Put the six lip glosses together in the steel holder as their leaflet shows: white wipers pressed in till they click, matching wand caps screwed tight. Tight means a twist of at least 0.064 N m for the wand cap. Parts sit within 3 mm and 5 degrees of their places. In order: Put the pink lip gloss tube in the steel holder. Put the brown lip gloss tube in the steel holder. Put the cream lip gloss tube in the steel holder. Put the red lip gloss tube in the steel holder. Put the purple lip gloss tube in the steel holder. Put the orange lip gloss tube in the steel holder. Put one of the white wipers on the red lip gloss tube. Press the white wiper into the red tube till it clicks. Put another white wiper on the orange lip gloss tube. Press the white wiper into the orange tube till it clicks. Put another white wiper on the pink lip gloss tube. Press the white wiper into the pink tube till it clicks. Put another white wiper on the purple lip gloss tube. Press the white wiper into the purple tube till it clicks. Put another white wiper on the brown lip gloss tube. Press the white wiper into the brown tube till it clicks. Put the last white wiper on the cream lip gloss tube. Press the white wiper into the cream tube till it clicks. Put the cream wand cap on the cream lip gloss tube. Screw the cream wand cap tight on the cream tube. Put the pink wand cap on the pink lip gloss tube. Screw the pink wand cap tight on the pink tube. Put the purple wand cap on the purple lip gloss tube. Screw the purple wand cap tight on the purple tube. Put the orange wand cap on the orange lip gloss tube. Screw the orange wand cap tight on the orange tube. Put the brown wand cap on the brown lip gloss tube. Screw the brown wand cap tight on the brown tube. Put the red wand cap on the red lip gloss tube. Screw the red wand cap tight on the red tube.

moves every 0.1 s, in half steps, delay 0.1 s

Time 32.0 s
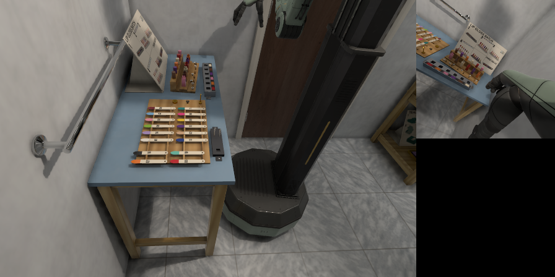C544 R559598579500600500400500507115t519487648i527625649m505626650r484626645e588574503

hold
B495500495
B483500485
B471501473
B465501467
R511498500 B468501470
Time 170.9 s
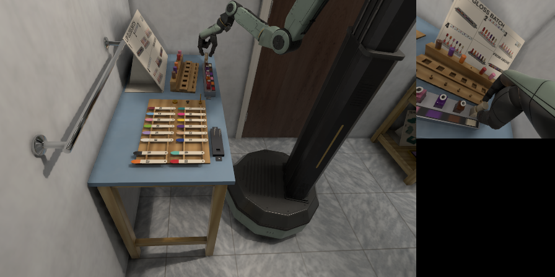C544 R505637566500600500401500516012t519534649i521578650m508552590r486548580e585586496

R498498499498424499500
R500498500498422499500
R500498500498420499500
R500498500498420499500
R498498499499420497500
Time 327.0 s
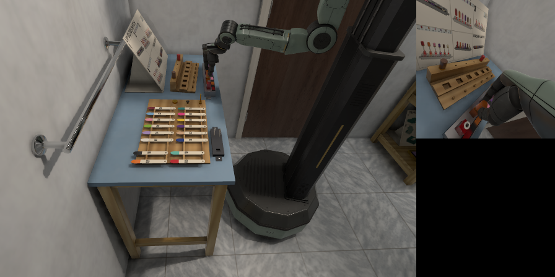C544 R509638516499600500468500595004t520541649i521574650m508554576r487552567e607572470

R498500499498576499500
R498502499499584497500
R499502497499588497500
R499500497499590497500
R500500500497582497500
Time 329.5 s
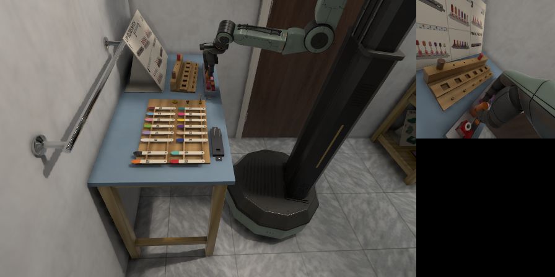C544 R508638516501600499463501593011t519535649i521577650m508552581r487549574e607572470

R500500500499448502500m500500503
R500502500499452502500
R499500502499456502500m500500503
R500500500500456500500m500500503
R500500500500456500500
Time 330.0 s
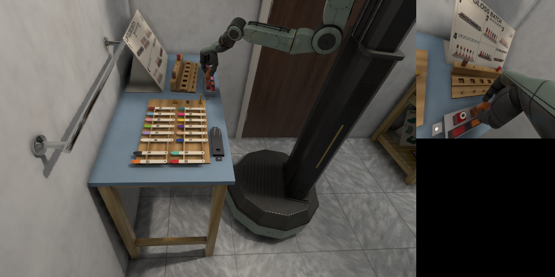C544 R508638516500600499424501565012t519535649i521578650m508553585r487548579e613571467

R500500500499458502500m499500503
R499498502499456502500
R499500502500456500500m500500502
R500500500500456500500
R500500500500454500500
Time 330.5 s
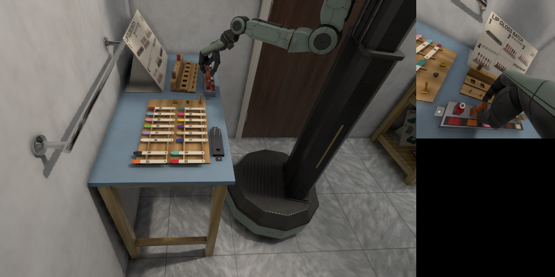C544 R508638516500600500404500528012t519535649i521578650m508552589r487548579e610572466

R500500500500450500500
R500500500500444500500
R500500500498440499500
R500500500498436499500
R499500502501428498500
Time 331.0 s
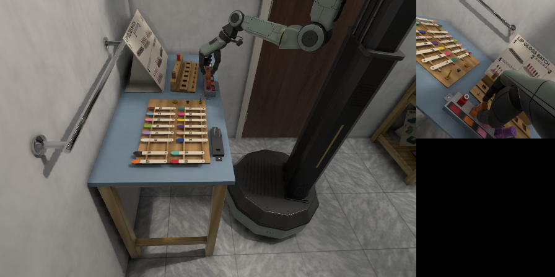C544 R508638516500600500403500477012t519535649i521578650m508552590r487548579e601572472

R498500499501420498500
R500500500499414497500
R500500500499408497500
R500500500499404497500
R500500500500402496500
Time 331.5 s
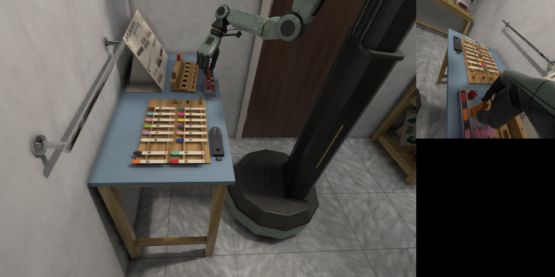C544 R508638516499600501448500415012t519535649i521578650m508552590r487548579e584569488

R501498498500404496500
R501498498501410498500
R501498498501442498500
R501498498500478496500
hold
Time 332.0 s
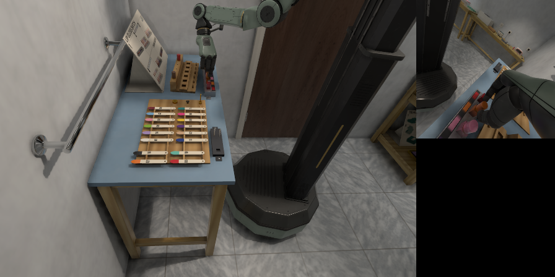C544 R508638516499600500525500403012t519535649i521578650m508552590r487548579e565561497

hold
R499500502503504499500t500502500i500498500
R499502502502506501500t500505500i500495500
R500502500500506500500t500505500i500494500
R501502498500512500500t500505500i500494500
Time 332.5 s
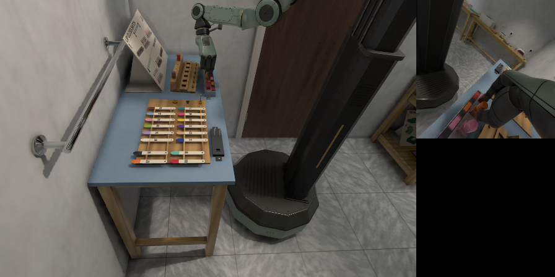C544 R508638516500600500525500403009t519536649i521576650m508552590r487548579e564561497

R500502500500544500500t500502499i500497499
R501502503500580500500t501508497i501492497m500500498r500500498
R501500503500594500500t502514495i502487495m500499496r500500496
R502500501499596502500t502516495i502485495
R500500500501596503500m500500496r500500496
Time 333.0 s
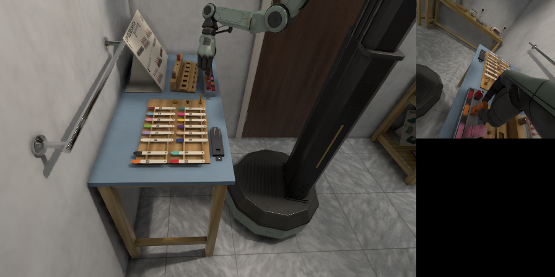C544 R508638516501600500473501404005t519539648i521573650m508552588r487548577e576566493

R500500500502596501500m500500496r500500497
R500500500499590502500t503515496m500500496r500500497
R502500501501580503500m500500496r500501497
R502500501502574501500
R500500500501568503500m500500496r500501497
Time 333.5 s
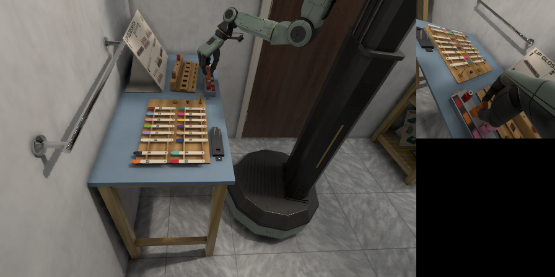C544 R508638516501600499409501458004t519540648i521573650m508552582r487548572e596572477

R500500500501558503500
R500500500502552501500m500501497r500501498
R500500500502550501500
R500500500502550501500m500501498r500502499
R501500498502548501500
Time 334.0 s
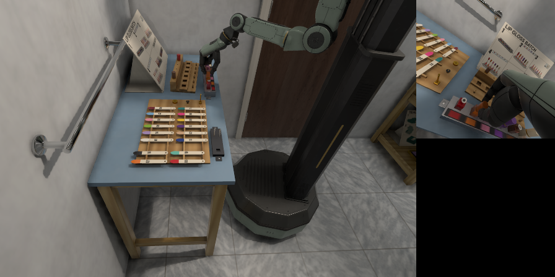C544 R508638516501600499401501513004t519540648i521573650m508553577r487550569e607572468

R501500498502544501500
R500500500502542501500
R500500500502544501500
R500500500500544500500
R500500500500544500500
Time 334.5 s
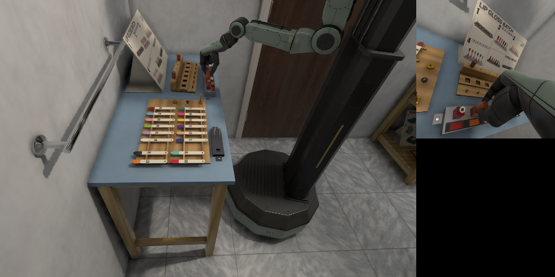C544 R508638516500600499416500554004t519540648i521573650m508553576r487552568e613571466

R500500500500546500500
R500500500500546500500
R500500500500546500500
R500500500500550500500
R498500499501556498500
